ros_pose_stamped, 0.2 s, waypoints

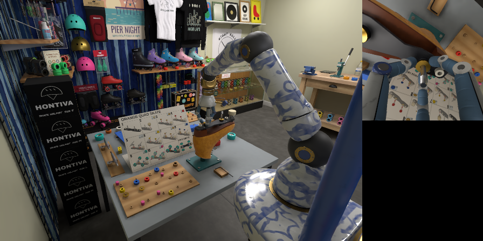R 565 -27 1015, 0 0 -100, -3 100 0, 26, tips 0 -20 146, 19 10 146, -18 11 146. Base. Camera -149 567 1424, 78 -48 -40, -52 -85 0
pose: {position: {x: 0.5651, y: -0.0267, z: 1.0150}, orientation: {x: 0.013, y: -1.000, z: -0.001, w: 0.002}}
gripper: {position: 0.0257}
thumb: {thumb_x: 0.0000, thumb_y: -0.0203, thumb_z: 0.1465}
index: {index_x: 0.0191, index_y: 0.0105, index_z: 0.1465}
middle: {middle_x: -0.0175, middle_y: 0.0107, middle_z: 0.1464}
base: {forward: 0.0000, left: 0.0000, turn_left: 0.000}

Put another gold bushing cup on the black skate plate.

pose: {position: {x: 0.5651, y: -0.0266, z: 1.0458}, orientation: {x: 0.013, y: -1.000, z: -0.001, w: 0.002}}
gripper: {position: 0.0321}
thumb: {thumb_x: 0.0000, thumb_y: -0.0243, thumb_z: 0.1465}
index: {index_x: 0.0221, index_y: 0.0125, index_z: 0.1465}
middle: {middle_x: -0.0205, middle_y: 0.0127, middle_z: 0.1464}
base: {forward: 0.0000, left: -0.0002, turn_left: 0.000}
